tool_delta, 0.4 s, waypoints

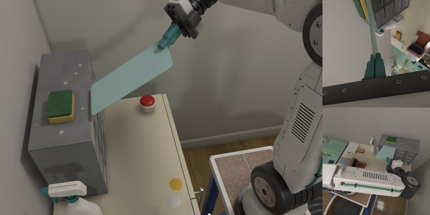R 5 450 632, -58 44 -68, 53 84 9, 1. Camera 903, 0 74 68, 100 0 0

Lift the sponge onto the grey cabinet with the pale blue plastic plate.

R498501497501500499499
